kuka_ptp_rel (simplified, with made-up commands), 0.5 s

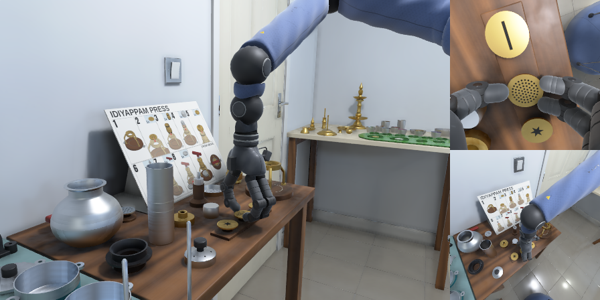R joints 115 27 -127 125 -57 4 20, 599 -103 20, 0 1 -100, -95 31 0, 37, tips 0 -32 159, 15 27 160, -15 28 160. Torso joints 626. Base. Camera 183 575 355, 56 -80 -21, -82 -58 1

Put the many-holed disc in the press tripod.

PTP_REL {A1 4.41, A2 2.93, A3 0.40, A4 1.13, A5 -1.46, A6 3.95, A7 -8.27}
GRIP(21.0)
SET_thumb({thumb_x 0.0, thumb_y 1.0, thumb_z -1.1})
SET_index({index_x 0.0, index_y -2.1, index_z -1.1})
SET_middle({middle_x 0.0, middle_y -0.9, middle_z -0.1})
SET_torso({t1 -1.3})
